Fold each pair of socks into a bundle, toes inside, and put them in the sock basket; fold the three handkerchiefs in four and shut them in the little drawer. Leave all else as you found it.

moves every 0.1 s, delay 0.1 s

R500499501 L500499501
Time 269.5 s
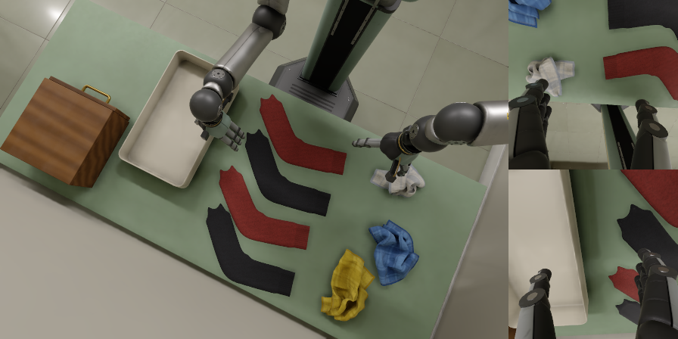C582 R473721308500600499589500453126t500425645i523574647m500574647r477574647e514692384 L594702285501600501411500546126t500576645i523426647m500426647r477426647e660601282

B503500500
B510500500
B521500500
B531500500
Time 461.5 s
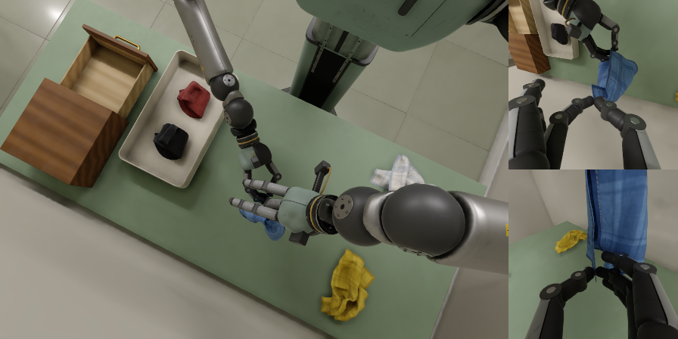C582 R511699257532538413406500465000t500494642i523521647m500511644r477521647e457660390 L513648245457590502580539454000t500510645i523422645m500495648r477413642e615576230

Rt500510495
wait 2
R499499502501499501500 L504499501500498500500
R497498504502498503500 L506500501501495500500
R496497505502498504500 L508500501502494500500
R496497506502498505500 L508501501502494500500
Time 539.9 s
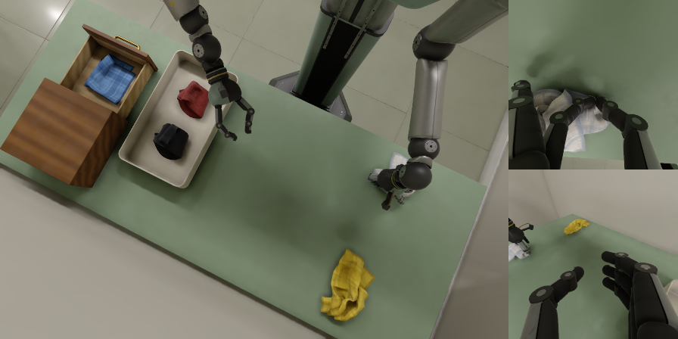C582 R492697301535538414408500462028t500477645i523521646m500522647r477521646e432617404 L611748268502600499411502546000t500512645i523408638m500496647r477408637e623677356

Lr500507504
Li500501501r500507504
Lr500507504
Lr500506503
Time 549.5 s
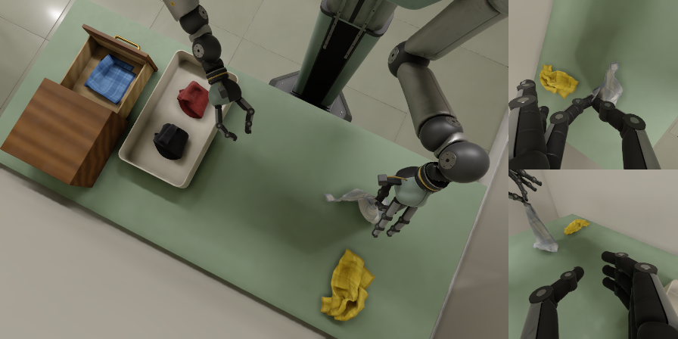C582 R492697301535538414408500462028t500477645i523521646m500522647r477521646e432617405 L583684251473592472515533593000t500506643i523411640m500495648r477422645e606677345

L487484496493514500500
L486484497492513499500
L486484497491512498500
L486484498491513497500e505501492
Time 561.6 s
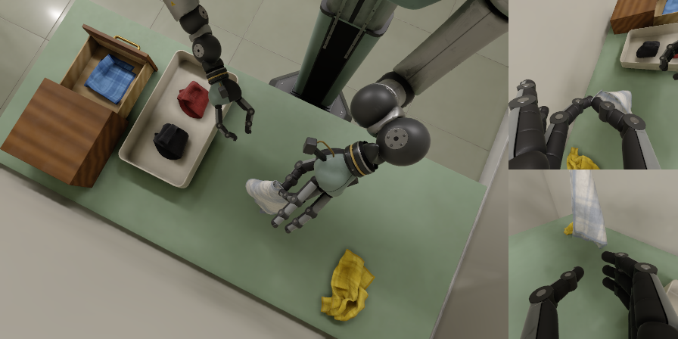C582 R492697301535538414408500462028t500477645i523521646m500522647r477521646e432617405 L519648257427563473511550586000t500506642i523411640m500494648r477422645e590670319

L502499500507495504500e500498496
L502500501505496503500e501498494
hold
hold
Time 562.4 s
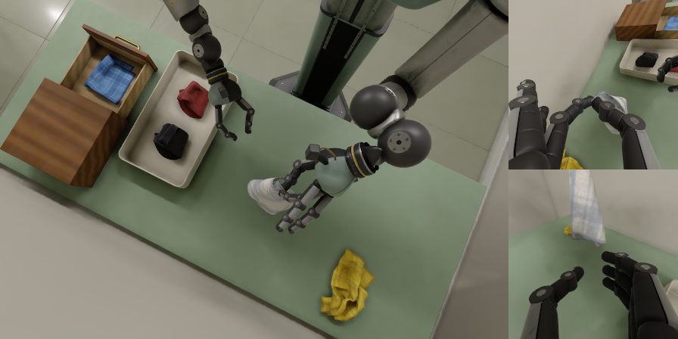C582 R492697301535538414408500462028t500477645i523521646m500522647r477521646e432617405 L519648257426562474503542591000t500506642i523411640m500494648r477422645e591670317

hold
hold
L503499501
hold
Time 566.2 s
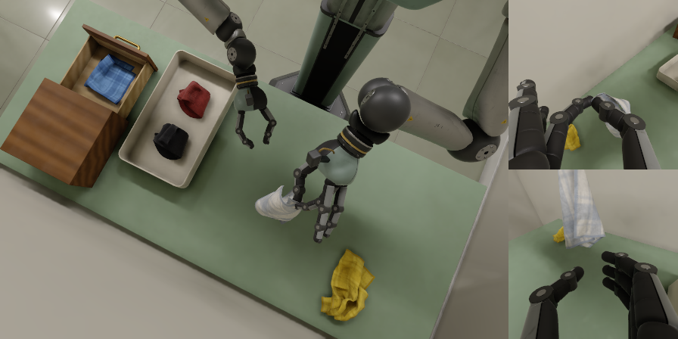C582 R505697294517537409402500482028t500477645i523521646m500522647r477521646e437630394 L526648251448557436454544577000t500506643i523411640m500494648r477422645e625657285

R512499495500505501500 L505499499501488501500
R512499495500505501500 L505499498500488501500
R513500495500505500500 L505499499500488500500
R513499494500506500500 L505499498500488500500
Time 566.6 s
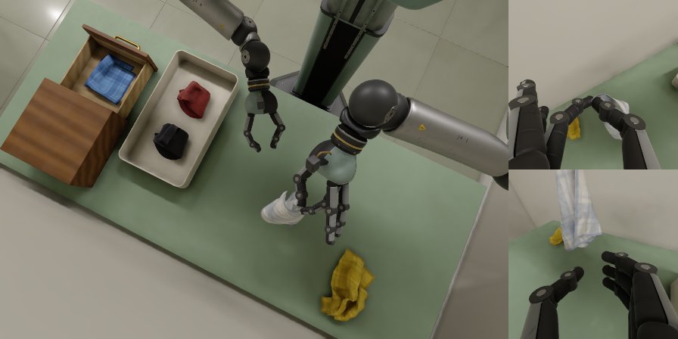C582 R510697292510538408401500489028t500477645i523521646m500522647r477521646e442638389 L528648248461556428440544567000t500506643i523411640m500494648r477422645e630633266

R514499493500506500500 L505499498500488501500
R514499492500505500500e516518484 L505500498500488501500
R513500492500505500500e517517484 L505500497500488500500
R514500492500506500500e519518486 L505499496500488500500
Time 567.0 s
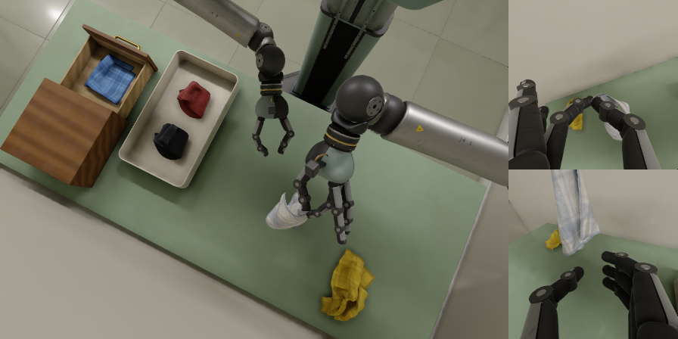C582 R516697288502538407400500497028t500477645i523521646m500522647r477521646e448646384 L531648247474556421429544554000t500506643i523411640m500494648r477422645e625620260

R514499491500506500500e521518487 L505498496500488500500
R514499491500505500500e521517487 L505499497500488500500
R513500492500505501500e520516488 L504499497499489500500
R511500493499504501500e518513490 L504500498499491500500e492504501
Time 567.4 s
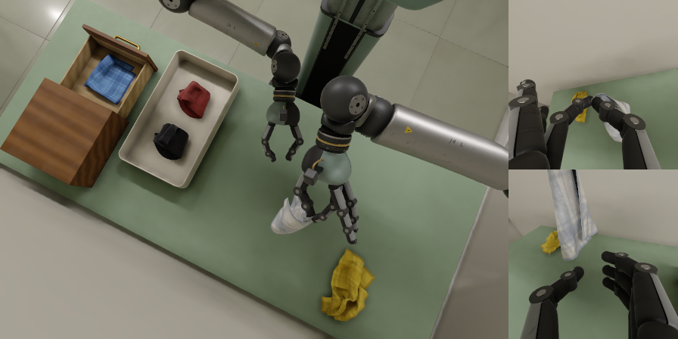C582 R521697284495538408400500506028t500477645i523521646m500522647r477521646e457654378 L533648244489555417420544541000t500506643i523411640m500494648r477422645e619615258

R508499495499503500500 L502499499500493500500e499521507
R507499496500503500500 L501499500500494500500e505544516
R507500496500503500500e513510501 L502499499500495500500e506554523
R507500496500502500500e513511505 L504500499500497500500e504547523
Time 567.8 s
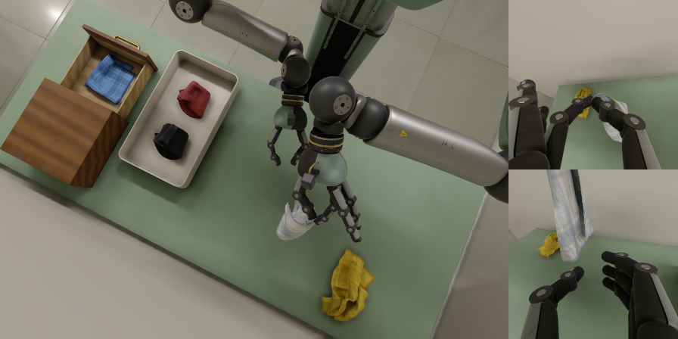C582 R524697281490538408401500511028t500477645i523521646m500522647r477521646e464658375 L534648243498555417416544532000t500506643i523411640m500494648r477422645e618624261

R506499497500502500500e510508503 L503500499e502532518
L501499500499499500500e500514508
L500499500e499503502
hold
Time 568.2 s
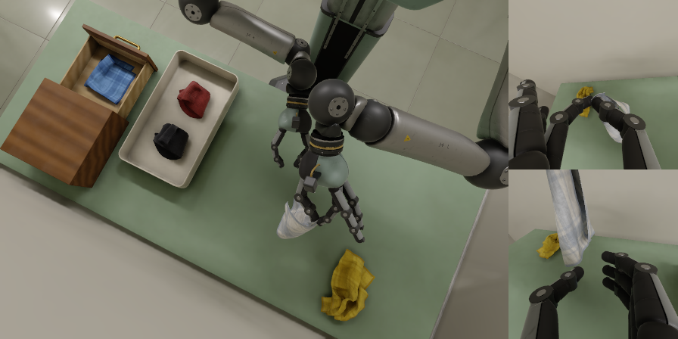C582 R526697280488538408401500513028t500477645i523521646m500522647r477521646e468662376 L535648243500555416415545530000t500506643i523411640m500494648r477422645e619639269

hold
hold
hold
R500499502 L500499502
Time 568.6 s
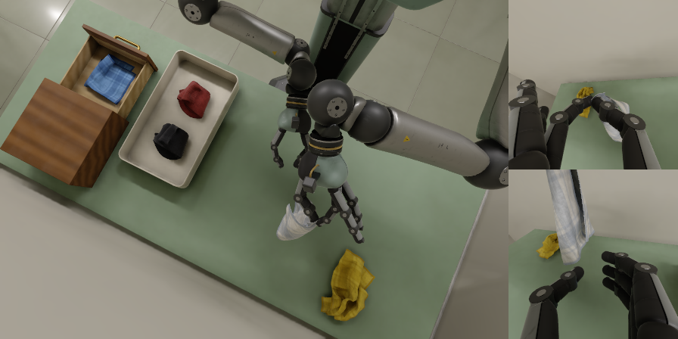C582 R526697279488538408401500513028t500477645i523521646m500522647r477521646e468662376 L534648242500555416415545529000t500506643i523411640m500494648r477422645e619639269

hold
hold
hold
hold
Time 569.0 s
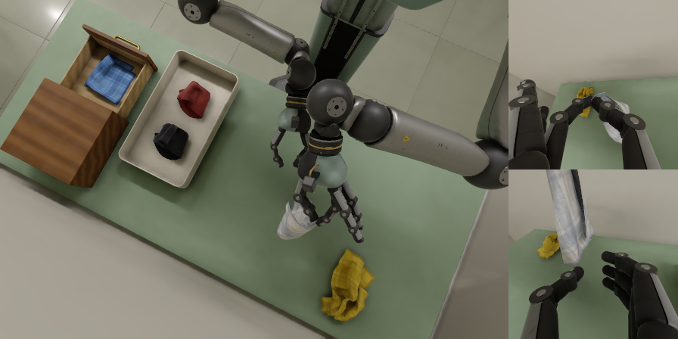C582 R526697280488538408401500513028t500477645i523521646m500522647r477521646e468662376 L534648243500555416415545529000t500506643i523411640m500494648r477422645e618639269

hold
hold
hold
hold
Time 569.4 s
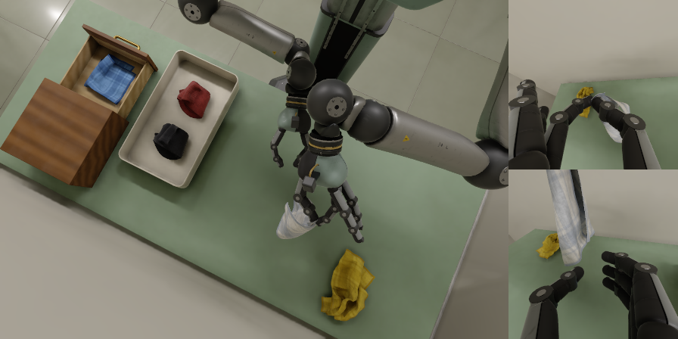C582 R526697280488538408401500513028t500477645i523521646m500522647r477521646e468662376 L534648243500555416415545529000t500506643i523411640m500494648r477422645e618639269

hold
hold
hold
hold
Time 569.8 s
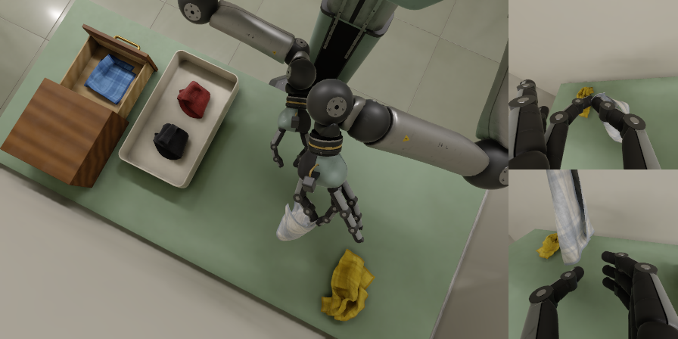C582 R526697280488538408401500513028t500477645i523521646m500522647r477521646e468662376 L534648243500555416415545529000t500506643i523411640m500494648r477422645e618639269

hold
hold
hold
hold
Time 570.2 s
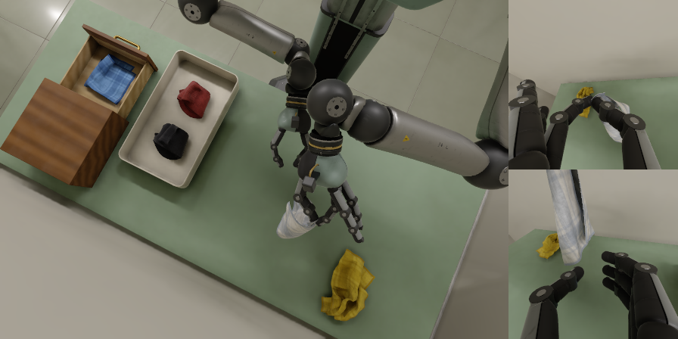C582 R526697280488538408401500513028t500477645i523521646m500522647r477521646e468662376 L534648243500555416415545529000t500506643i523411640m500494648r477422645e618639269

hold
hold
hold
hold
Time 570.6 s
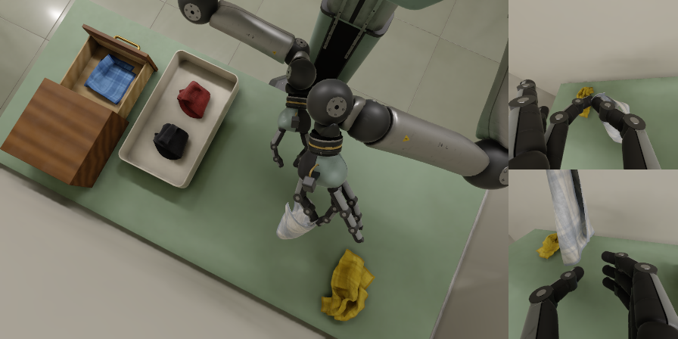C582 R526697280488538408401500513028t500477645i523521646m500522647r477521646e468662376 L534648243500555416415545529000t500506643i523411640m500494648r477422645e618639269

hold
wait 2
R502500498t500501500
R503500494500501500500t500505499i500498500m500498500r500498500e507505501
R504500490500502500500t500502500i500499500r500499500e512509503
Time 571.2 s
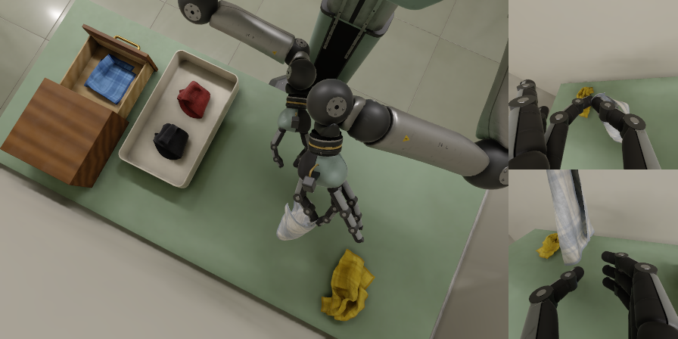C582 R526697279488538408401500513027t500477645i523521646m500522647r477521646e468662376 L534648243500555416415545529000t500506643i523411640m500494648r477422645e618639269

R504500487500502500500t500504499i500498500r500498500e513508498
R504500485500502500500t500499500i500499500r500499500e512504491
R504501484500503500500t500499500r500500501e512502488
R504500484500503500500r500501500e512502487
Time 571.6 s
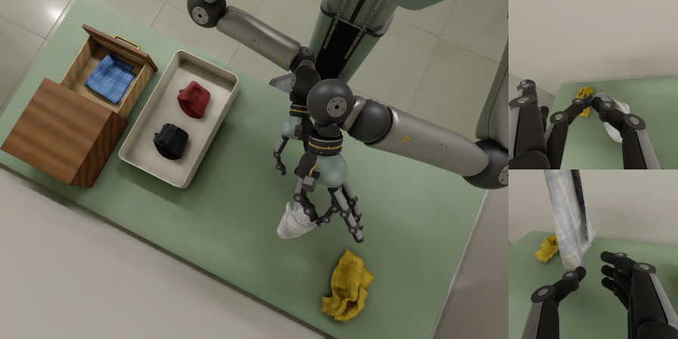C582 R527698273485538409401500516023t500480644i523520646m500520647r477519646e474665375 L534648243500555416415545529000t500506643i523411640m500494648r477422645e618639269

R502500484500503500500e510502488
R501501484500503500500e509501488
R501501484
R500501485500502500500
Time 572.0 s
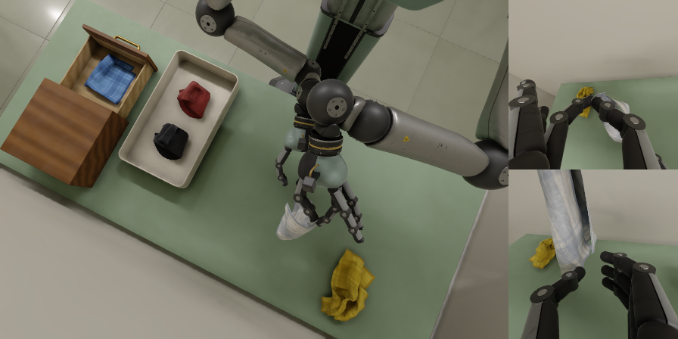C582 R528699266481538410402500521024t500479645i523519646m500520647r477520647e479666370 L534648243500555416415545529000t500506643i523411640m500494648r477422645e618639269

R499501486500502500500
R497501486
R497501485
R497502485e500496491
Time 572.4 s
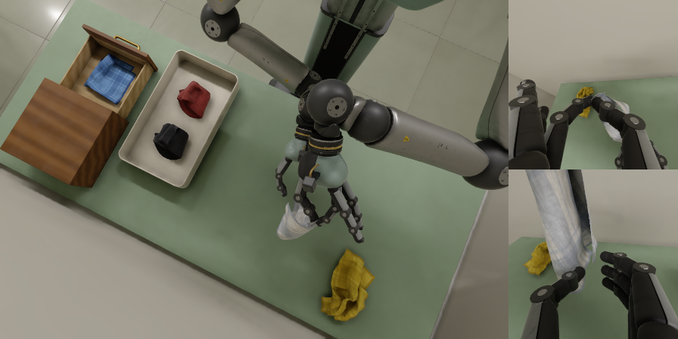C582 R528699258478538410403500523024t500479645i523519646m500520647r477520646e482666366 L534648243500555416415545529000t500506643i523411640m500494648r477422645e618639269

R496501485e500496491
R495501485e500497493
R496501487e500497494
R496501490e500498495
